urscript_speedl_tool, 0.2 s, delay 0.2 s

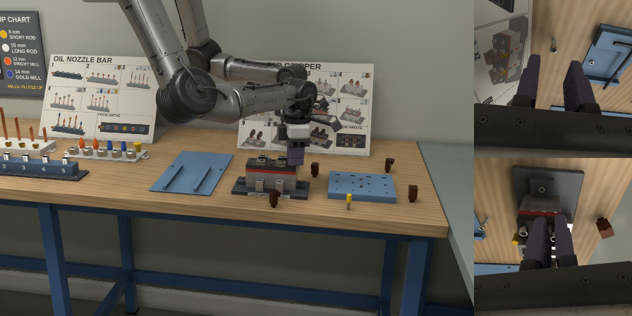R 149 477 1244, 0 100 0, 7 0 -100, 9. L 163 494 1519, 0 100 0, -19 0 -98, 30. Base. Camera 573, 0 36 93, 100 0 0

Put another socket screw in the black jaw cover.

speedl(in_tool([0.000, 0.000, 0.003, 0.00, 0.00, 0.00]), a=5) # right
rq_move(255) # right
speedl(in_tool([0.000, 0.000, 0.000, 0.00, 0.00, 0.00]), a=5) # left
rq_move(174) # left
set_base([0.000, 0.000, 0.00])
